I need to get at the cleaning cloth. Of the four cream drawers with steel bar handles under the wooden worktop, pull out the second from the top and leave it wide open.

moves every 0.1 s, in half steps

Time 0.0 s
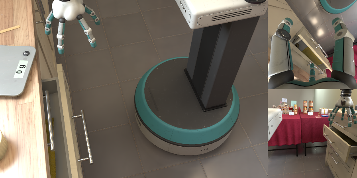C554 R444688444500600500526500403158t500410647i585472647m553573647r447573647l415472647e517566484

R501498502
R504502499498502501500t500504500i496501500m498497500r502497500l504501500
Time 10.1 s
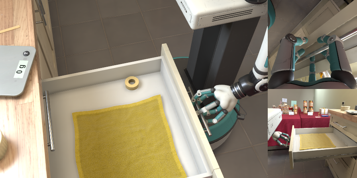C554 R555755406424564489436423491052t500466646i534490647m520528647r480528647l467491647e594615431

R522476506504500477500
R531470507505500470500t500498501i502499500m502502500r499502500l498499500
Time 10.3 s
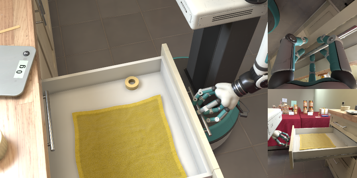C554 R558753407429570490431429490052t500466646i533490647m520527647r480527647l467490647e592609433

R538464508504500466500t500494501i506498500m504505500r496505500l494498500
R541462511506500465500t500492501i508497500m505507500r495507500l492497500
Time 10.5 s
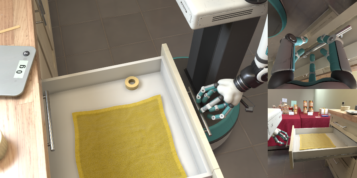C554 R562750408439578491422438489056t500464647i535489647m521529647r479529647l465489647e590601436

R542462513506502465500r496506500
R539466512504502468500
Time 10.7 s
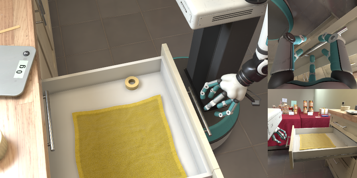C554 R568746409449586493415449488066t500458647i540487647m524533647r476533647l460487647e587594439

R532472509503500475500
R520482507502500484500
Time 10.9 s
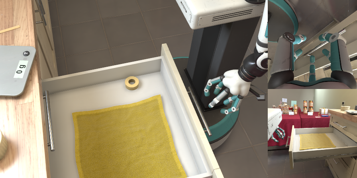C554 R572743410458590494410457487069t500458647i541487647m525534647r475534647l459487647e584589442

R509490505501500491500
R503496503
